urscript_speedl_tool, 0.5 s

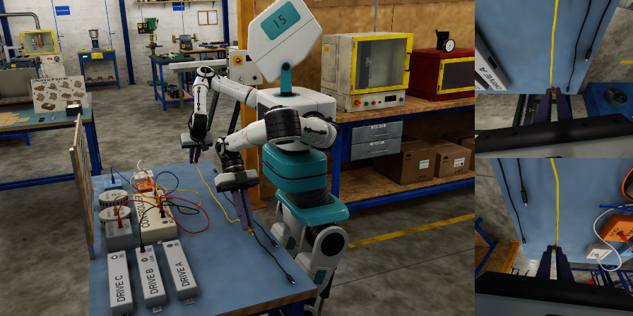R -218 602 1678, -22 81 54, -95 -6 -29, 12. L 8 603 1074, 21 81 -56, 89 8 45, 12. Base. Camera 720, -1 34 94, 100 4 0

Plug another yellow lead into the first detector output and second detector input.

speedl(in_tool([-0.047, 0.136, -0.101, 0.01, 0.56, 0.34]), a=5) # right
rq_move(255) # right
speedl(in_tool([0.084, -0.118, -0.191, 0.01, 0.52, -0.47]), a=5) # left
rq_move(255) # left
set_base([0.000, 0.000, 0.000])
